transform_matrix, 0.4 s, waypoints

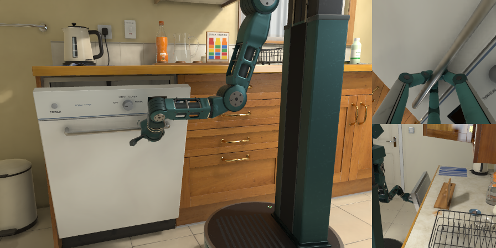R 478 -163 658, 20 -97 -14, 3 -13 99, 0, tips 0 -9 151, 6 3 149, -5 3 150. Base. Camera 440 983 890, -10 -98 -19, -99 11 -1
matrix: 0.979 0.034 0.199 0.478 0.202 -0.134 -0.970 -0.163 -0.006 0.990 -0.138 0.658; gripper: 0.000; thumb: 0.000 -0.009 0.151; index: 0.006 0.003 0.149; middle: -0.005 0.003 0.150
base: 0.000 0.000 0.000

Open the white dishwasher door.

matrix: 0.980 0.008 0.201 0.463 0.201 -0.016 -0.979 -0.092 -0.005 1.000 -0.017 0.624; gripper: 0.004; thumb: 0.000 0.005 0.143; index: -0.011 -0.007 0.137; middle: 0.012 -0.007 0.138
base: 0.000 0.000 0.001
